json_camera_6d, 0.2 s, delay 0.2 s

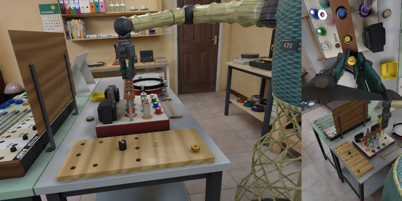R -115 -131 952, 7 94 33, -92 -7 37, 22. Base. Camera 361, -6 -94 -33
{"arm": {"position": [-0.115, -0.131, 0.952], "rotation": [-0.374, 0.333, -0.865, -0.925, -0.066, 0.374], "gripper": 0.022}, "base": [0.000, 0.000, 0.000]}

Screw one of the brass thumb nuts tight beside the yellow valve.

{"arm": {"position": [-0.116, -0.133, 0.952], "rotation": [-0.362, 0.333, -0.871, -0.930, -0.062, 0.363], "gripper": 0.033}, "base": [0.000, 0.000, 0.000]}
